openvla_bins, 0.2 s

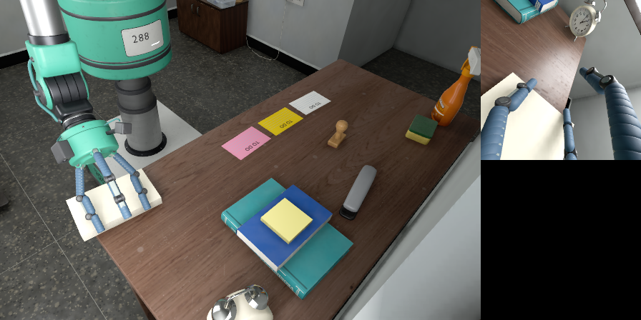R -237 116 650, 44 90 -3, 38 -22 -90, 102. Camera 606, 5 -70 -71

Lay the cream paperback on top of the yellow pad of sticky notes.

123 117 138 130 117 118 204
